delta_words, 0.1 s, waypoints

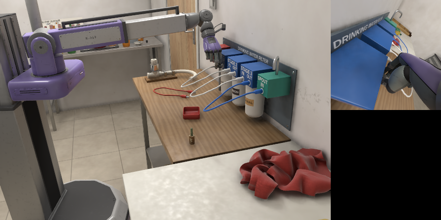R 216 424 1411, 9 100 1, 12 0 -99, 7, tips 15 37 121, 23 60 122, 6 59 123, -8 29 65, -17 30 57. Base. Camera 1415, -3 41 91, 100 6 0

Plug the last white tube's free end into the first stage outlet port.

R right 9 down 1 away 5 tipaway 0 close 7t510549461i494467485m498469481r499500499l501501501 B500500501
